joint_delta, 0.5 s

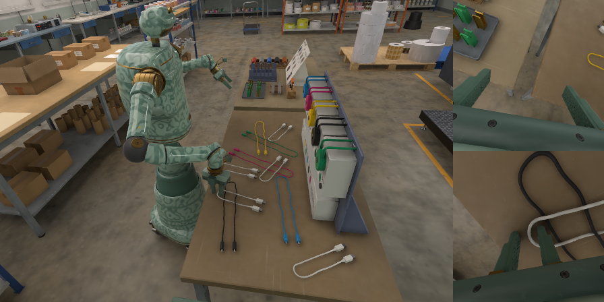R joints -2 69 -18 108 88 -90 -15, 318 -447 872, -1 -1 -100, 91 -42 -1, 27. L joints -31 52 30 140 68 -82 49, 364 404 1038, 66 1 -75, 1 -100 0, 110. Torso joints 411. Base. Camera 425 -1254 1674, -6 81 -58, 100 3 -5

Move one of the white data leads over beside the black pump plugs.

R497504502503501502501473
